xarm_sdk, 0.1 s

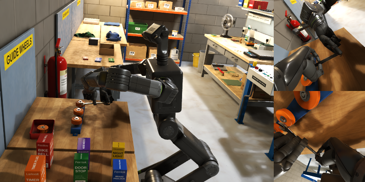R 323 9 99, -35 94 -6, -1 -6 -100, 0, tips 16 36 123, 17 53 125, 6 45 63, -10 43 56, -22 42 51. L 403 25 91, -17 -5 -98, -18 98 -2, 2, tips 18 -33 107, 19 -57 108, 7 -44 67, -9 -40 59, -21 -40 54. Base. Camera 372 1543 782, -12 -92 -36, -99 10 10
right.set_servo_cartesian([323.2, 9.3, 98.7, -93.2, 1.6, 20.4])
right.set_gripper_position(0)
right.move_thumb(15.8, 36.4, 123.3)
right.move_index(16.5, 52.8, 125.2)
right.move_middle(6.5, 44.6, 62.9)
right.move_ring(-10.0, 43.0, 56.0)
right.move_little(-22.1, 42.1, 50.6)
left.set_servo_cartesian([403.5, 25.2, 91.3, -179.0, -9.9, -169.8])
left.set_gripper_position(19)
left.move_thumb(17.8, -33.4, 106.6)
left.move_index(18.7, -57.2, 108.3)
left.move_middle(6.6, -44.0, 66.8)
left.move_ring(-9.4, -40.2, 59.5)
left.move_little(-20.9, -39.6, 53.7)
base.move(0.0, 0.0, 0.0)

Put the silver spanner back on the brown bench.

right.set_servo_cartesian([323.2, 9.3, 98.6, -93.2, 1.5, 20.4])
right.set_gripper_position(108)
right.move_thumb(15.3, 23.4, 123.8)
right.move_index(15.0, 68.9, 124.3)
right.move_middle(6.5, 44.6, 66.9)
right.move_ring(-10.0, 40.5, 59.5)
right.move_little(-22.1, 40.6, 53.6)
left.set_servo_cartesian([403.5, 25.2, 91.5, -178.9, -9.9, -169.8])
left.set_gripper_position(0)
left.move_thumb(17.8, -36.1, 105.1)
left.move_index(19.5, -52.7, 105.9)
left.move_middle(6.6, -44.0, 64.3)
left.move_ring(-10.0, -40.8, 58.4)
left.move_little(-20.6, -39.5, 53.6)
base.move(-0.1, 0.0, 0.0)
